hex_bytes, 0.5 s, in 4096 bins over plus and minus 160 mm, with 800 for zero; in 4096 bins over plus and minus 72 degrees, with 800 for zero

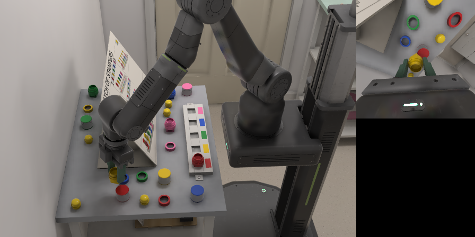R -179 929 816, -8 99 -7, 64 0 -77, 38. Base. Camera 1013, 0 66 75, 100 0 0

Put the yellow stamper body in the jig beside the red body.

DAF9DD7147657DD2CDB24800800800
